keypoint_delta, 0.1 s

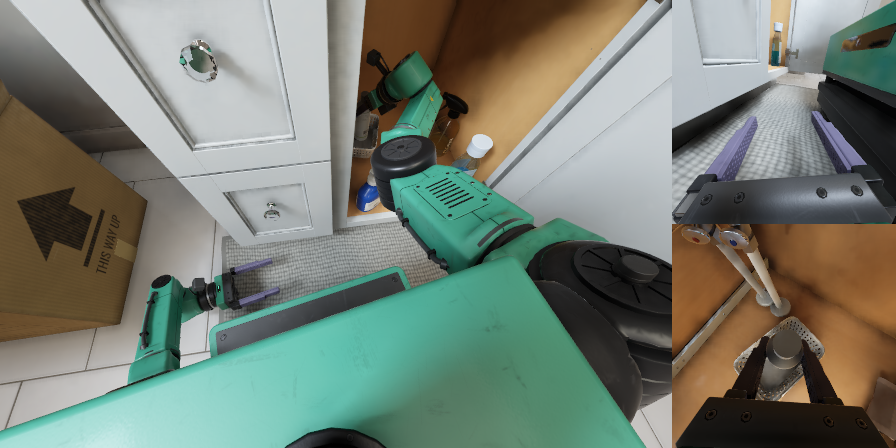R 76 512 629, -36 80 48, 81 0 59, 42. L -173 656 172, 93 7 35, 36 -20 -91, 80. Camera 741, 0 90 45, 100 0 0

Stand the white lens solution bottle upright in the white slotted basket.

R500516499503500504496500498 L500500500500500500500500500
